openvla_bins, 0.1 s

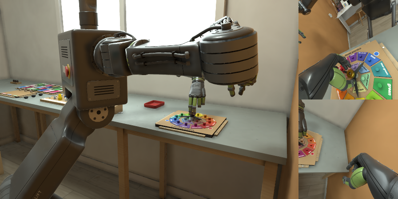R 298 -26 754, 1 97 24, 87 -13 48, 13, tips 15 27 124, 15 67 125, 7 44 74, -10 40 66, -22 39 60. L 214 55 1086, 1 97 23, 27 -22 94, 38, tips 15 -20 124, 24 -73 126, 6 -73 125, -10 -40 65, -21 -39 59. Base. Camera 372, 0 -97 -23

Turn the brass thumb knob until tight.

128 128 128 128 128 128 34 128 128 128 128 128 128 128 128 128 128 128 128 128 128 128 128 129 128 128 95 119 102 128 128 128 128 128 128 128 128 128 128 128 128 128 128 128 128 128 128
